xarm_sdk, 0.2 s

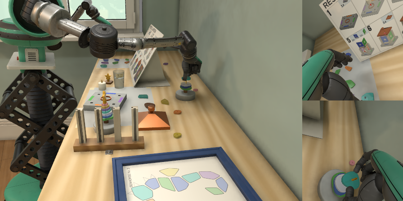R 626 -324 888, -1 0 -100, 68 73 -1, 19, tips 17 23 107, 17 69 108, 6 45 64, -10 42 58, -22 41 52. L 377 268 990, -5 0 -100, -100 0 5, 96, tips 15 12 123, 21 -106 124, 4 -106 125, -13 -107 122, -28 -104 102. Base. Camera 80 -1322 1268, 32 86 -40, 94 -35 0
right.set_servo_cartesian([626.4, -323.7, 887.8, -179.4, -0.5, 137.0])
right.set_gripper_position(169)
right.move_thumb(17.5, 22.9, 106.5)
right.move_index(17.1, 69.4, 107.5)
right.move_middle(6.4, 44.6, 64.4)
right.move_ring(-10.5, 41.8, 57.9)
right.move_little(-21.7, 41.1, 52.2)
left.set_servo_cartesian([377.3, 267.7, 989.8, 177.2, 0.1, -90.0])
left.set_gripper_position(850)
left.move_thumb(15.0, 12.0, 123.1)
left.move_index(21.1, -105.7, 124.2)
left.move_middle(4.0, -106.2, 125.3)
left.move_ring(-12.6, -106.9, 121.5)
left.move_little(-28.2, -104.4, 102.2)
base.move(0.0, 0.0, 0.0)

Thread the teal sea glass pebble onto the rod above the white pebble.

right.set_servo_cartesian([626.6, -323.7, 882.4, -179.4, -0.5, 137.0])
right.set_gripper_position(34)
right.move_thumb(17.2, 25.4, 105.4)
right.move_index(17.9, 64.6, 105.8)
right.move_middle(6.4, 44.7, 64.4)
right.move_ring(-10.6, 42.0, 57.8)
right.move_little(-21.0, 40.3, 52.7)
left.set_servo_cartesian([377.4, 267.8, 989.8, 177.2, 0.1, -90.0])
base.move(0.1, 0.0, 0.0)
